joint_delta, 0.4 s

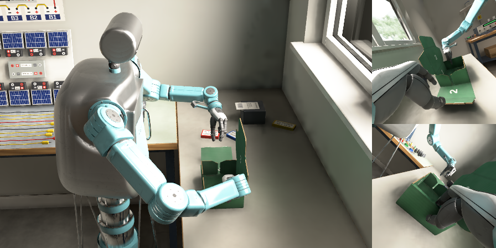R joints 55 39 -71 85 109 -51 -72, 446 -88 852, 0 26 -97, -5 96 26, 1, tips 15 34 123, 17 54 125, 7 46 63. L joints 14 48 -12 89 113 -68 -60, 420 258 901, -7 -55 -83, -52 74 -44, 24, tips 15 -18 124, 16 -71 126, 6 -43 74. Torso joints 337. Base. Camera 349 -1428 1898, -3 88 -48, 100 3 -2

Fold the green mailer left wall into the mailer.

R495496498492501499493499t501510497i502490496m500499500 L463503539495474486296490t500493500i500508500m500500500
